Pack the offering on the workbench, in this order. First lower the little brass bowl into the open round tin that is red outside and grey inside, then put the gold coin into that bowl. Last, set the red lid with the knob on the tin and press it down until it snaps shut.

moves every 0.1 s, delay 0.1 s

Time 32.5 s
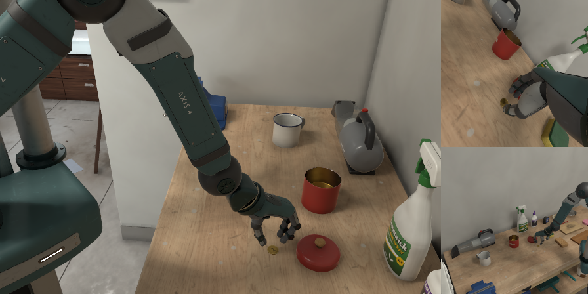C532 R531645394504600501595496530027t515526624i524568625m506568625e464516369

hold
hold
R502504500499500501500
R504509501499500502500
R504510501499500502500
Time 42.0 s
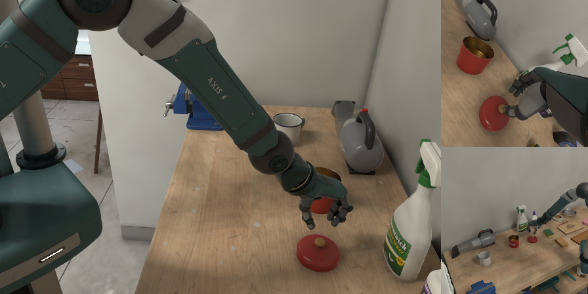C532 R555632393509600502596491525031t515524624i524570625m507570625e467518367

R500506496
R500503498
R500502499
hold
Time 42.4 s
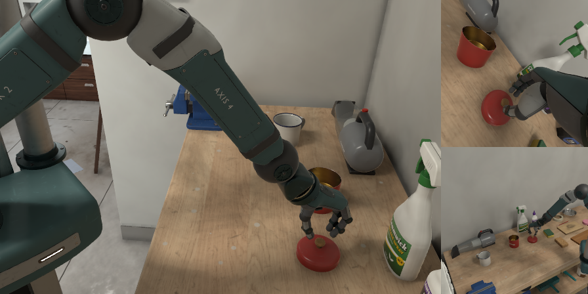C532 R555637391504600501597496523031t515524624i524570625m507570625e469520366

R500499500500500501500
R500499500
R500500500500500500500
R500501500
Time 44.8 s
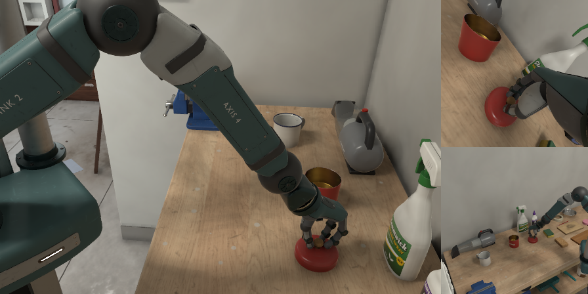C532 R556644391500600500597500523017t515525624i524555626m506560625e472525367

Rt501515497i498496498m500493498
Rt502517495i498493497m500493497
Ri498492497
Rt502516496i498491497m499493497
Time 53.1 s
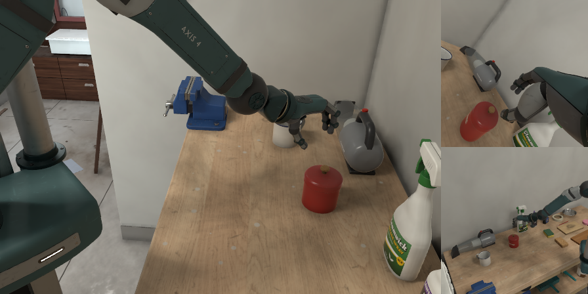C532 R555603429537591518582459540050t515514624i523579625m506580625e455509376

hold
hold
hold
hold
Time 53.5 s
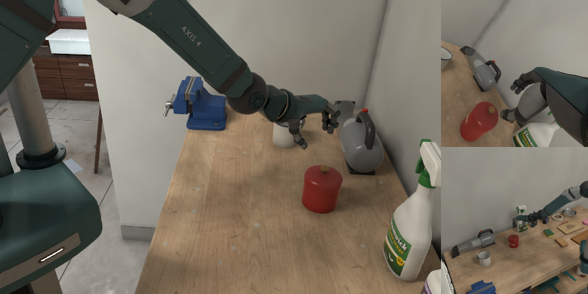C532 R555603430537591518582459540050t515514624i523579625m506580625e455509376

hold
hold
hold
hold
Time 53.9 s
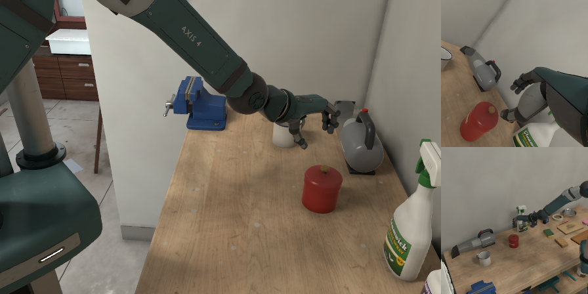C532 R555603430537591518582459540050t515514624i523579625m506580625e455509376

done
